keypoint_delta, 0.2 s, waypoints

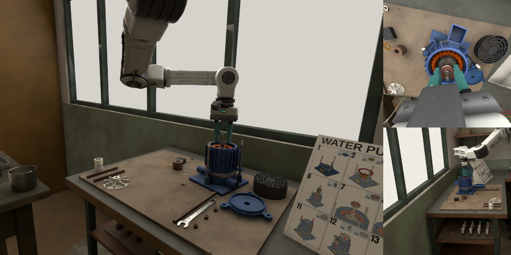R 124 196 781, 1 100 0, 95 0 -31, 33. Base. Camera 378, 1 20 98, 100 -4 0

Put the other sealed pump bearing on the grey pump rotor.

R500502500486501505514501496 B500500500
